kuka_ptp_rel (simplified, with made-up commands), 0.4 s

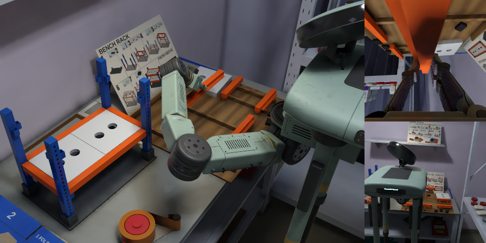R joints -69 103 77 120 40 55 -133, 628 -140 200, 2 -75 -66, 100 -1 5, 22. Torso joints 616. Base. Camera -3 942 1043, 42 -65 -63, -83 -56 2

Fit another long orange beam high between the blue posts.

PTP_REL {A1 7.63, A2 3.91, A3 -3.59, A4 -15.70, A5 -4.77, A6 8.77, A7 1.62}
GRIP(12.5)
